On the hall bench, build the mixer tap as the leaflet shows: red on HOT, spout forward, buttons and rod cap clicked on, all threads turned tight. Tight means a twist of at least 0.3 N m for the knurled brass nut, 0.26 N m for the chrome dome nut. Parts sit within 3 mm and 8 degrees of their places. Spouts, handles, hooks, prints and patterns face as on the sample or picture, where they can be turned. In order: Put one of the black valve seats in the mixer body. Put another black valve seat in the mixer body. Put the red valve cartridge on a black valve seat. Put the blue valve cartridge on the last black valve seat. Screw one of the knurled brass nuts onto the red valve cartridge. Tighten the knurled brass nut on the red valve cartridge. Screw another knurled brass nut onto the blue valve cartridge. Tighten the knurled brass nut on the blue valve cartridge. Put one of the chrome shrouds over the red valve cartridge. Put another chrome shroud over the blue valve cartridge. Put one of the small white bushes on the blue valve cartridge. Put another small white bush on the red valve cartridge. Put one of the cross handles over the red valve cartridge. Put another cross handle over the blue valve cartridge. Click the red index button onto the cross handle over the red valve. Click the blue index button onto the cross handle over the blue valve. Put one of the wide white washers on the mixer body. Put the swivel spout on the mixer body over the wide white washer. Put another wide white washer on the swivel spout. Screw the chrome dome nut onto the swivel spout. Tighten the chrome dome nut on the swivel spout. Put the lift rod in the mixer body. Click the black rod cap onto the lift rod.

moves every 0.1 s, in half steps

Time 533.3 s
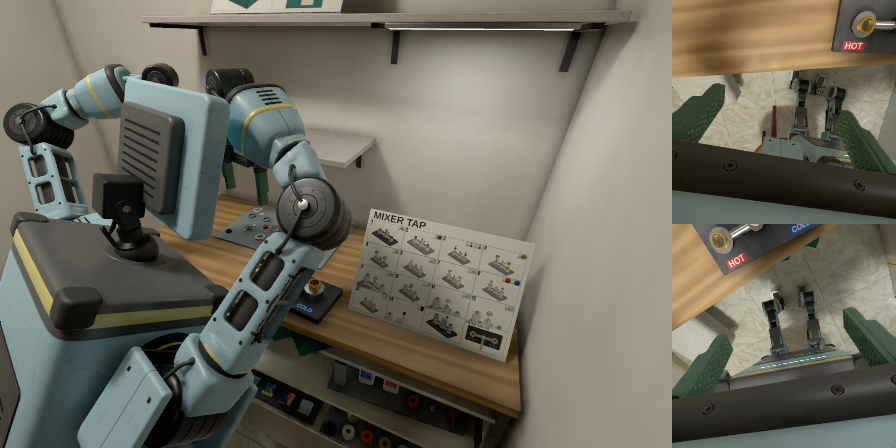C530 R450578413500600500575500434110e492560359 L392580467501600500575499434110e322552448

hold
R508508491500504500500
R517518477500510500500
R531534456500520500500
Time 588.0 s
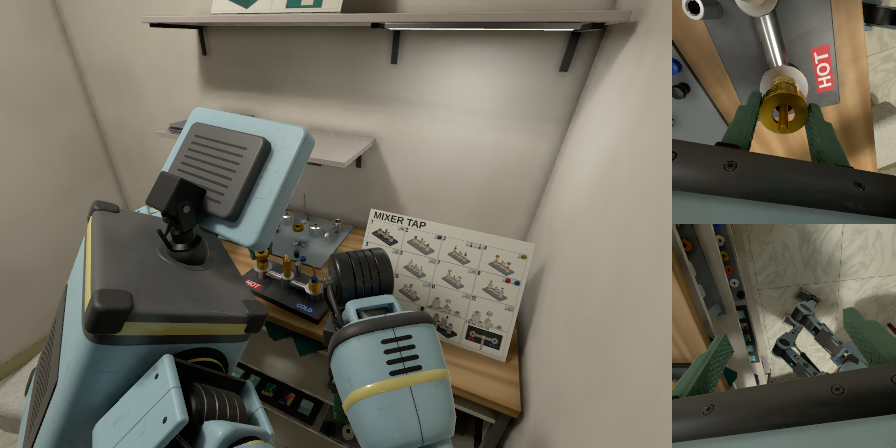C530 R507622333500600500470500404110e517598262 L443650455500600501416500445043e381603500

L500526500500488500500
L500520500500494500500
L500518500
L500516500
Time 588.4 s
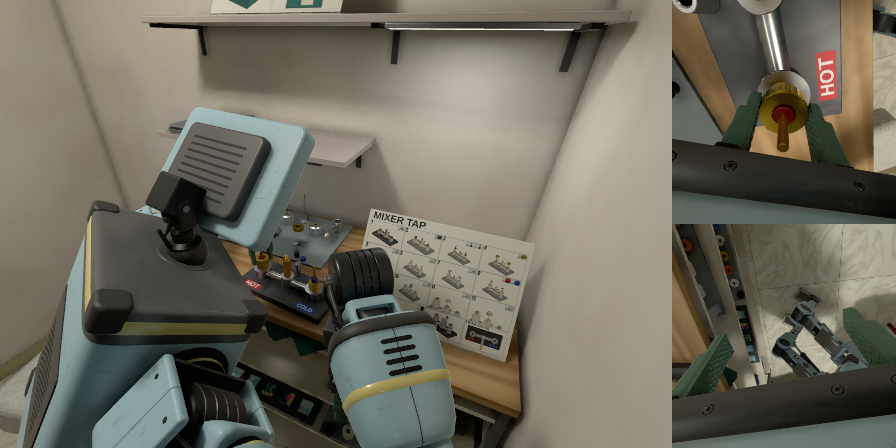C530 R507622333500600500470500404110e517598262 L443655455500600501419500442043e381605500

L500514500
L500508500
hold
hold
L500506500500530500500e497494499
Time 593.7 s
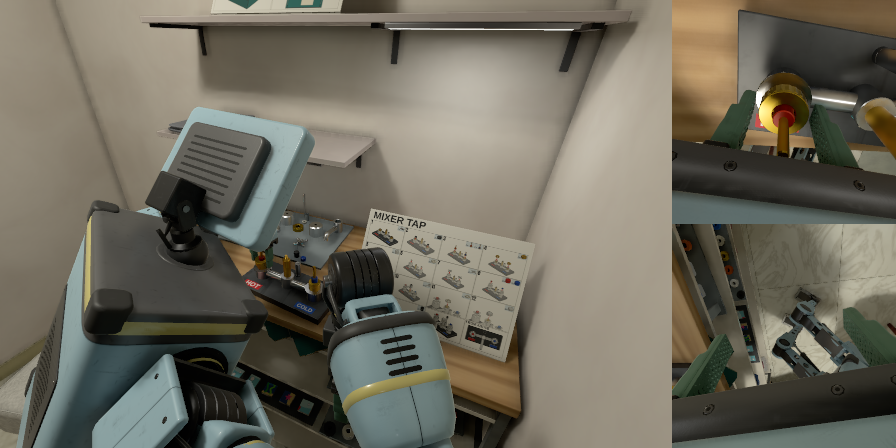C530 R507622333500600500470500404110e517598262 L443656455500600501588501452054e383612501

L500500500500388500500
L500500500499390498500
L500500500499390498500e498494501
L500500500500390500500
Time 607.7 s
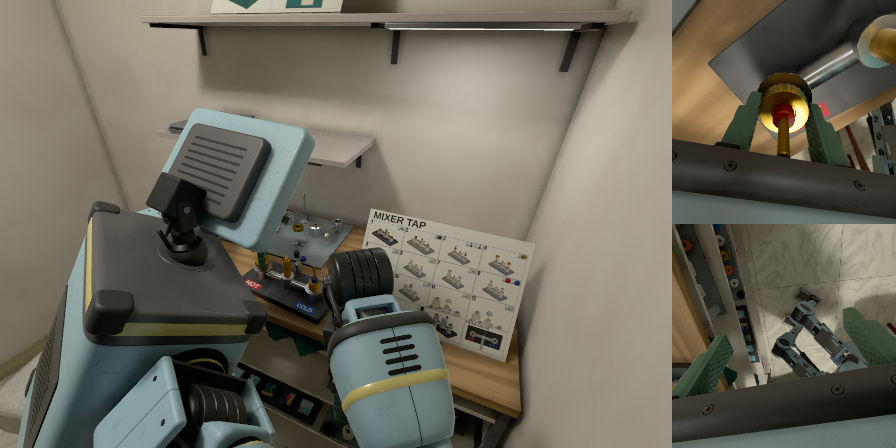C530 R506622333500600500470500404110e517597262 L443657455500600501521501402044e382613501

hold
hold
L502500499500506500514
hold
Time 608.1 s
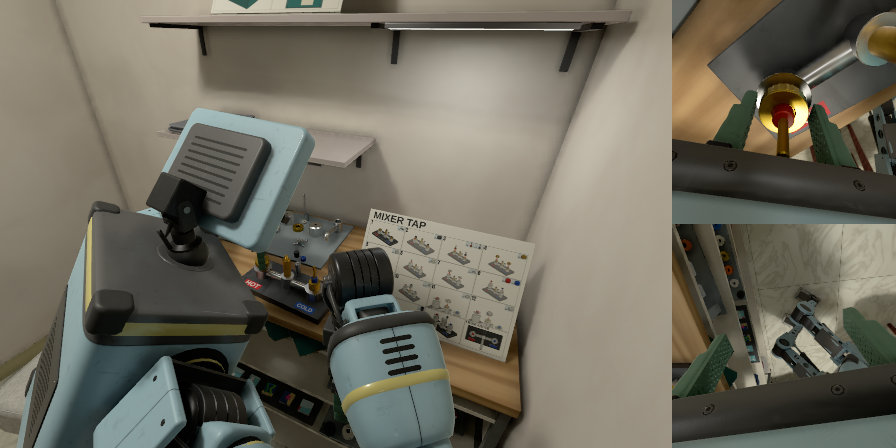C530 R507622333500600500470500404110e517597262 L443657455500600501520501402057e382613501

L500500500
hold
L498490501
L500472500
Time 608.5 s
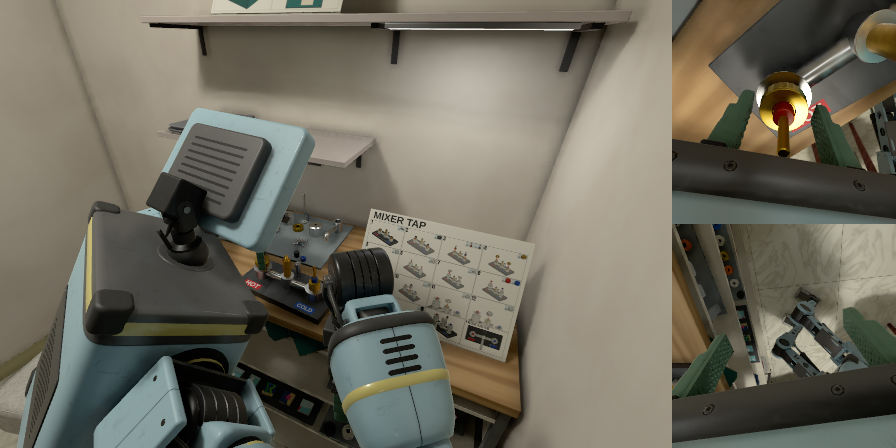C530 R507622333500600500470500404110e517597262 L443655455500600501518501402057e382612501

L502454499
L500444500
L500442500
L500446500
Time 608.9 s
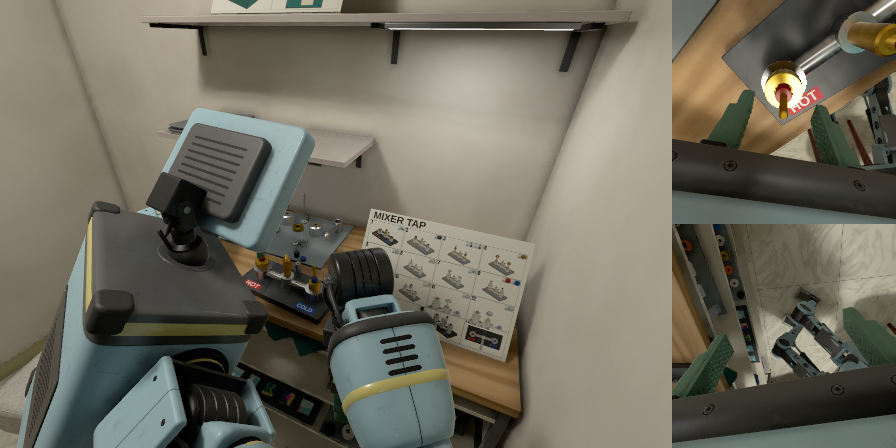C530 R507622333500600500470500404110e517597262 L443643455501600501518501402057e384608501

L505458504500496500500
L512478514500490500500e505484497
L522496529500476500500
L533512548500462500500
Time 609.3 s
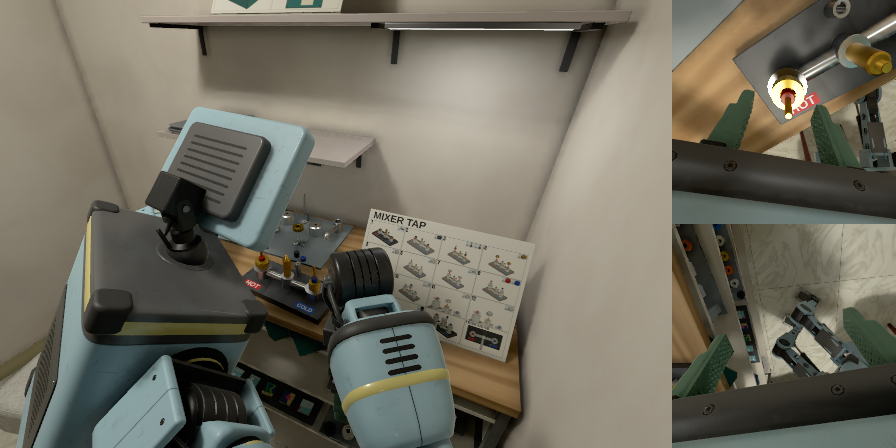C530 R507622333500600500470500404110e517597262 L447639459500600501531501405057e385605501

L532530565500448500500
L526546577500438500500
L519556584500432500500
L512560589500430500500
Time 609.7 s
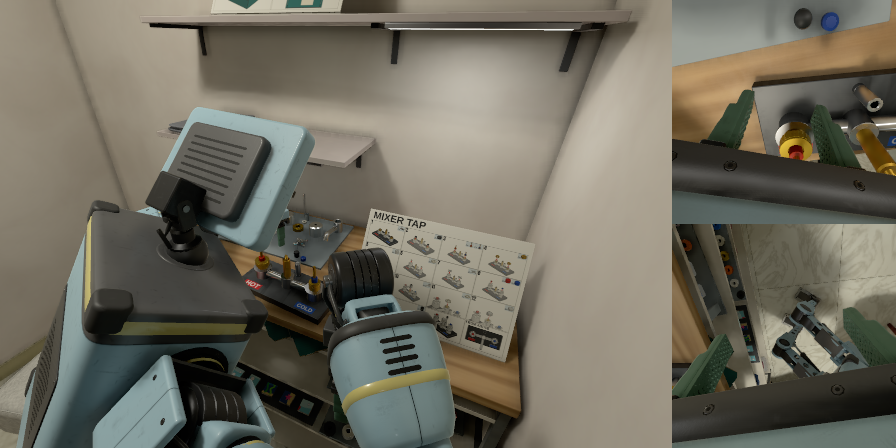C530 R507622333500600500470500404110e517597262 L452649476499600500570501429057e382610501

L510558593502430499500e471516500
L510550597502430499500
L513538600502430499500
L515528604502430499500
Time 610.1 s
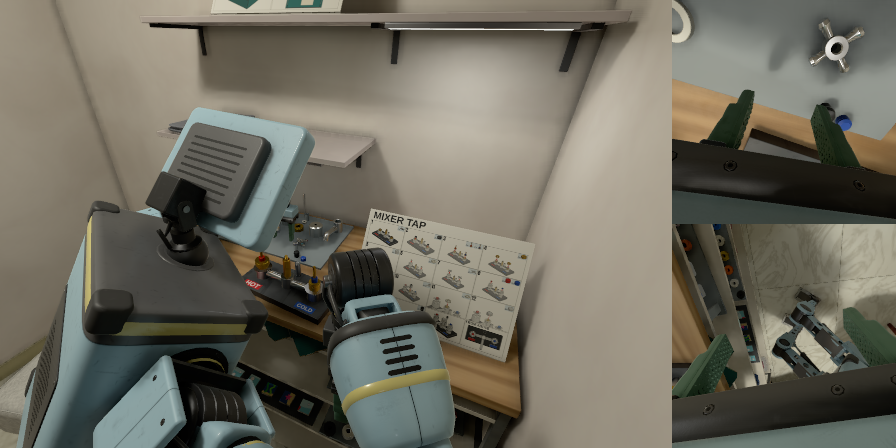C530 R507622333500600500470500404110e517597262 L454659494499600500595501467057e378614501

L519518606502430499500
L522508606500430500500
L525504604500432500500
L530502601502434499500
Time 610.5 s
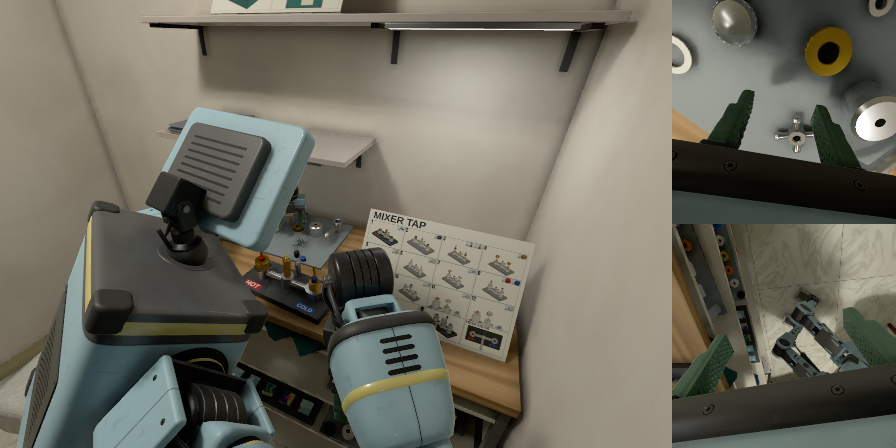C530 R507622333500600500470500404110e517597262 L459661519499600500597501525057e383615501

L530502586502442499500e547492497
Re504504502 L524504561502456499500
L519502535502474499500
hold
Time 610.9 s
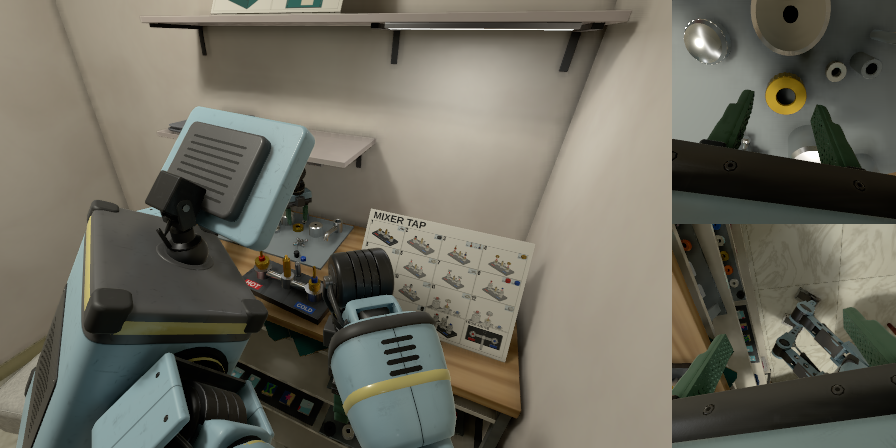C530 R507622333500600500470500404110e518598263 L463662531499600500586501551057e392614501

L504498502
hold
hold
L500512500
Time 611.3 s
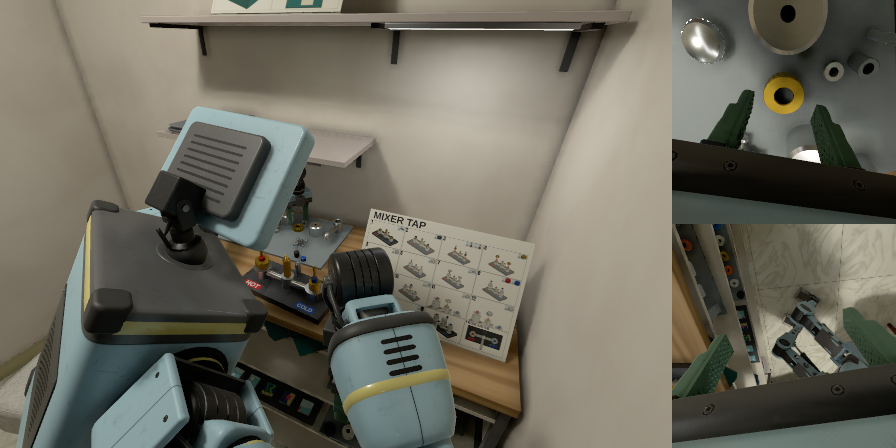C530 R507622333500600500470500404110e518598263 L464662531500600500586500551057e393614501

L500524500
L500530500
L500528500
L500526500
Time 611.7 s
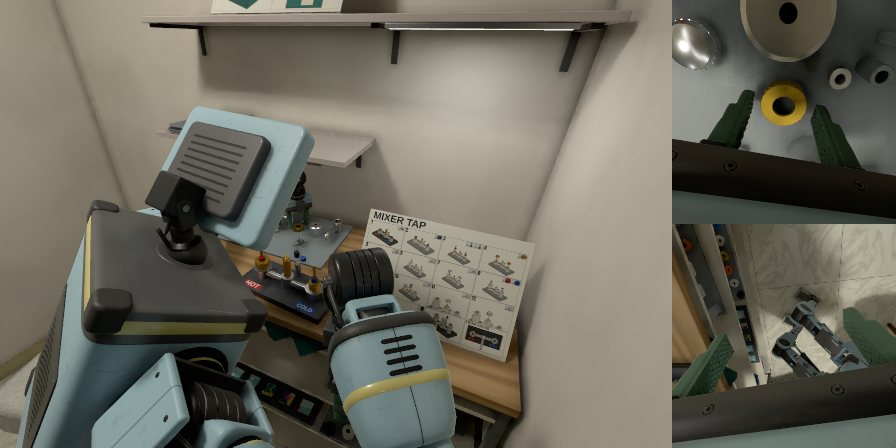C530 R507622333500600500470500404110e518598263 L464668531499600500586500551057e392617501

L500522500
L500514500502500499500
hold
hold
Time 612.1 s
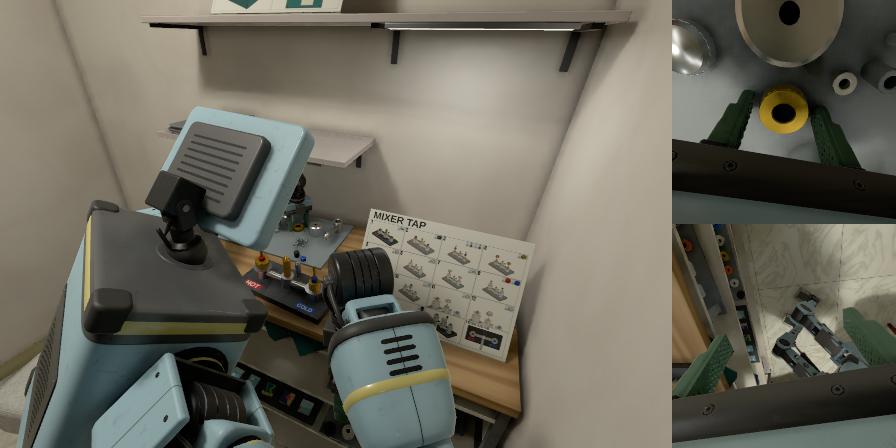C530 R507622333500600500470500404110e518598263 L463671531500600501586500550057e392618501

L500500500500500500480
hold
hold
hold
L500496500
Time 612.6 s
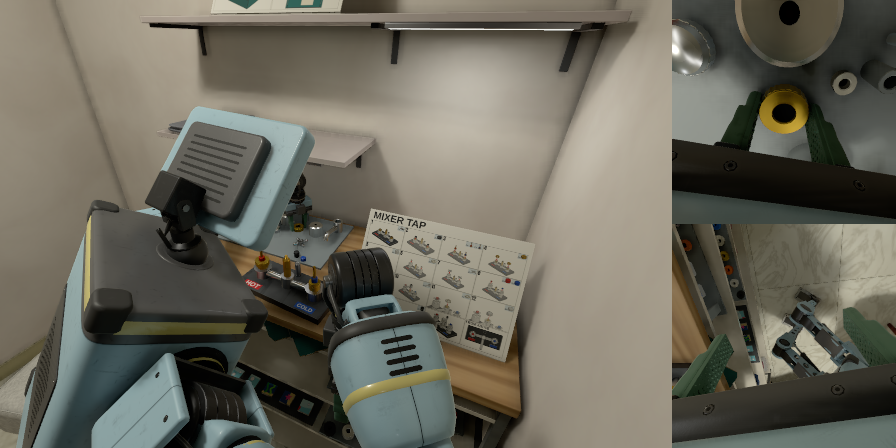C530 R507622333500600500470500404110e518598263 L464671531500600501586500550044e392618501

L500486500500500500492
L500474500
L500468500
L500468500
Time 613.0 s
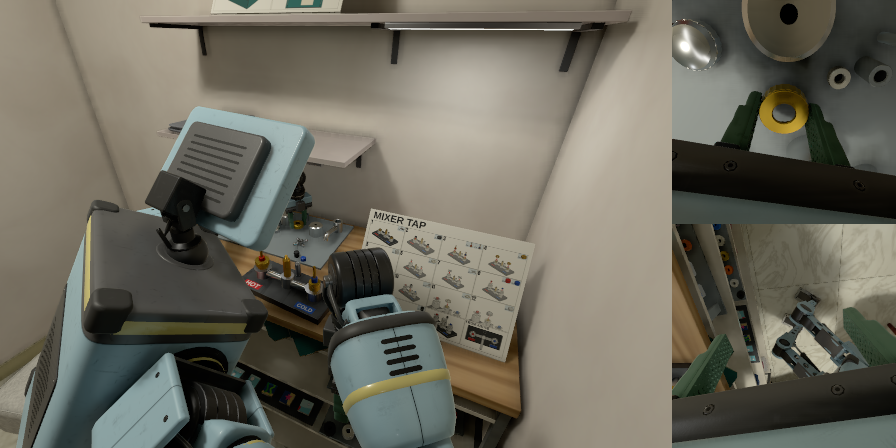C530 R507622333500600500470500404110e518598263 L463667531500600501586500551044e392616501

L502480499
L502492499
hold
hold
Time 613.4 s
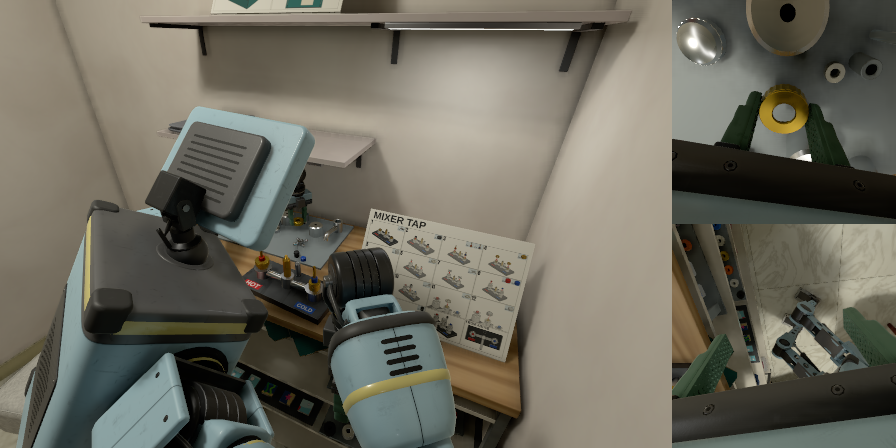C530 R507622333500600500470500404110e518598263 L464664531500600501586500551044e392615501

L498498482500486500500
L496494462500472500500
L496490437500454500500
L498488419498440501500
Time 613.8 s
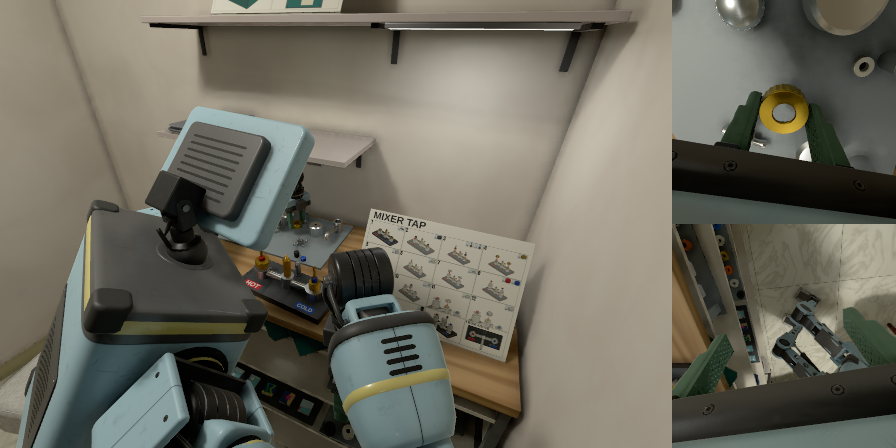C530 R507622333500600500470500404110e518598263 L463662521500600501571499571044e389615501

L501492410498432501500e486492500
L506494406499430498500
L511494406499428498500
L513494406498428501500
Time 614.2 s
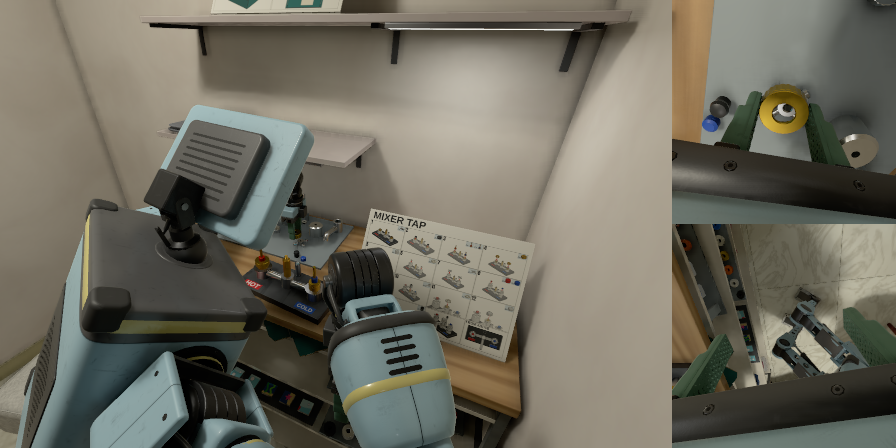C530 R507622333500600500470500404110e517597262 L464661503500600501532499595044e387614501

L516490407498428501500
L519488407500430500500e530492499
L520482409500430500500e537486497
L523476409500428500500e544480494
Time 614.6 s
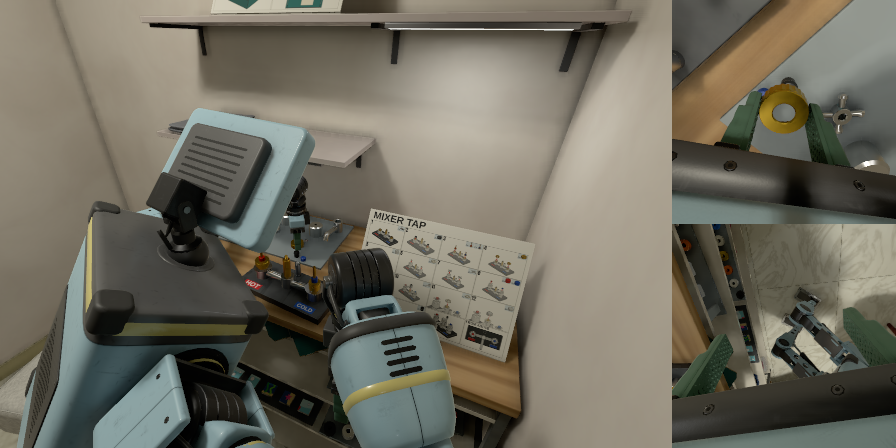C530 R507623333500600500470500404110e518598263 L468659483499600501481499598044e393613501

L525468413499428498500
L525468415497428499500
L527462419498428501500
L528456420500430500500
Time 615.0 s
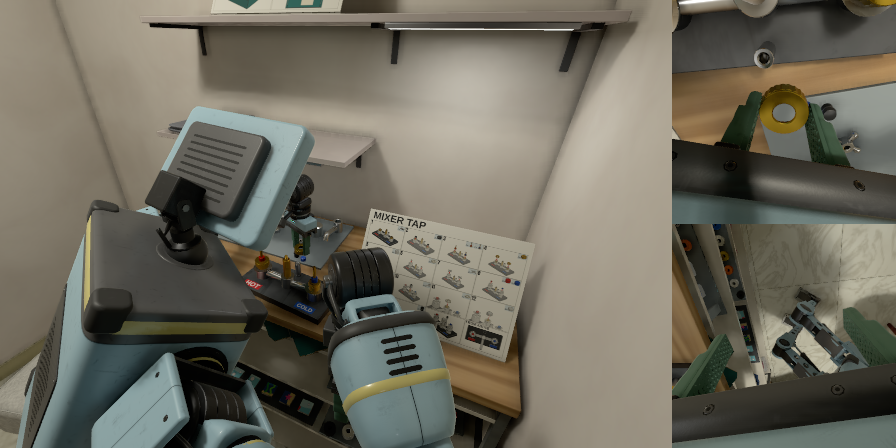C530 R507622333500600500470500404110e518598263 L473651465500600500434499575044e404608498

L526452422500430500500
L525450423500428500500e557458473
L527450423499428498500e555456470
L529454422499430498500e556456464
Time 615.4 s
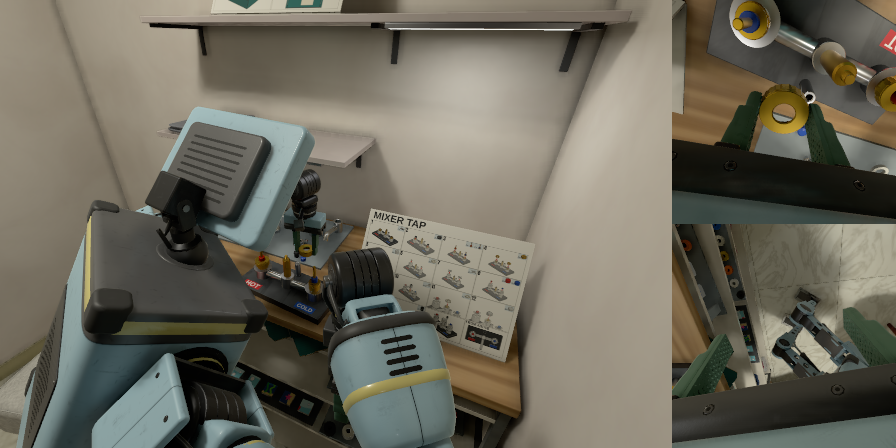C530 R507622333500600500470500404110e518598263 L480640446501600501403500526044e417600493

L527466423498434501500e556462462
L526480429498440501500e553470461
L524494443500452500500e543482468
L515504458500464500500e529490478
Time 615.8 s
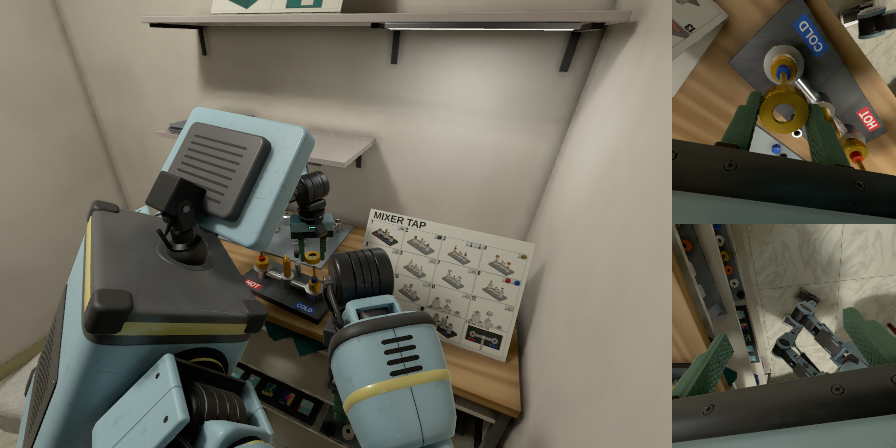C530 R507622333500600500470500404110e518598263 L485636433500600501401500489044e428593485

L507504478499480498500e512494489
L503502493
hold
hold
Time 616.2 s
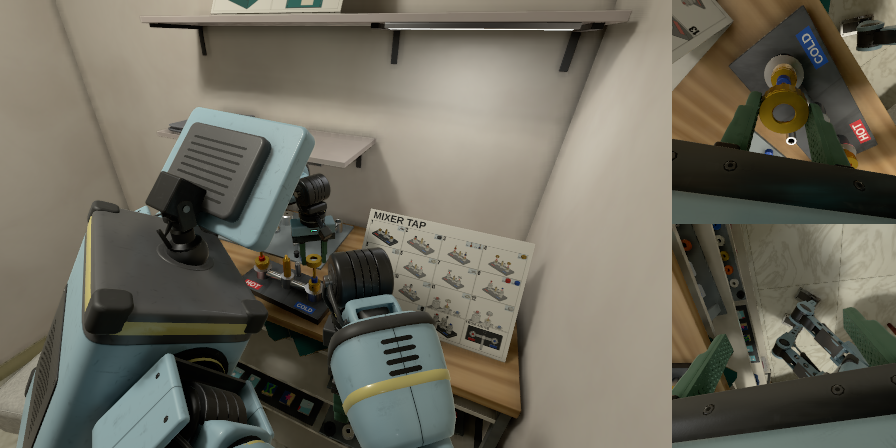C530 R507622333500600500470500404110e518598263 L486637430500600500402501480044e430593483

L500512500500498500500
L500526500500492500500
L500538500500484500500
L500542500500476500500
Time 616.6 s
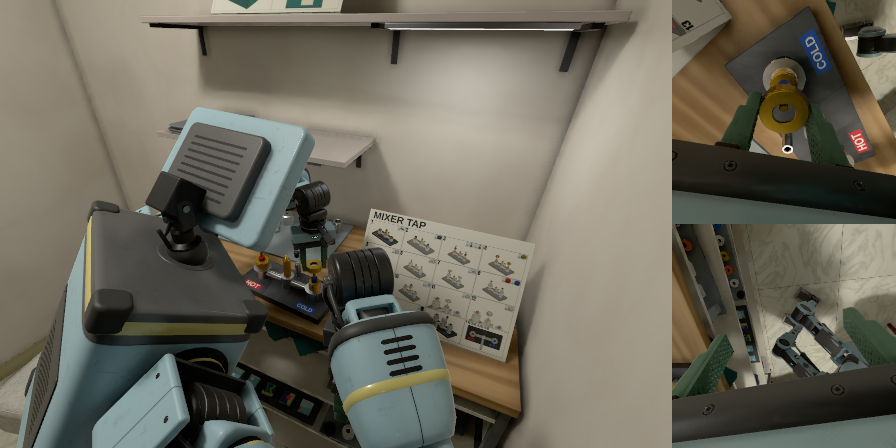C530 R507622333500600500470500404110e518598263 L486642430500600500403501474044e430595484

L500546500500470500500
L500546500500470500500
L500536500500478500500
L500526500500488500500
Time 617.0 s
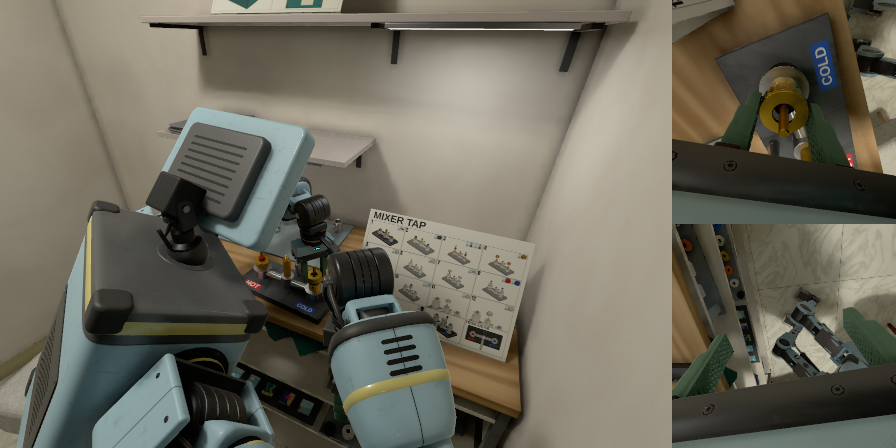C530 R507622333500600500470500404110e518598263 L486652430500600501411501454044e431598485

L500520500
L500518500
L500516500
L500514500
